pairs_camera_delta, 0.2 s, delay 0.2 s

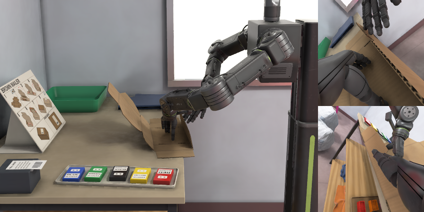R 183 81 2080, -8 99 11, -57 4 -82, 24, tips 47 87 62, 22 121 81, 4 127 88, -15 123 80, -34 104 71. L 57 123 1974, 1 96 27, 4 27 -96, 81, tips 12 10 103, 18 -89 104, 1 -92 105, -11 -90 102, -24 -88 86. Base. Camera 1425, -2 -97 -25

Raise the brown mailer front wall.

R: position x=+57 y=-4 z=+59 rotation rx=+2.4 ry=-0.9 rz=-0.1 grip=-1 thumb thumb_x=+1 thumb_y=+0 thumb_z=+0 middle middle_x=+0 middle_y=+2 middle_z=-3 ring ring_x=+0 ring_y=-1 ring_z=+2 little little_x=+0 little_y=+1 little_z=-2 | L: position x=+1 y=+14 z=+1 rotation rx=-1.0 ry=-0.3 rz=-0.7 grip=-7 thumb thumb_x=+4 thumb_y=-3 thumb_z=+1 index index_x=+0 index_y=-1 index_z=+1 middle middle_x=+1 middle_y=+13 middle_z=+2 ring ring_x=-1 ring_y=+1 ring_z=+0 little little_x=+0 little_y=+0 little_z=+0 | base forward=+0 left=+0 turn_left=+0.0
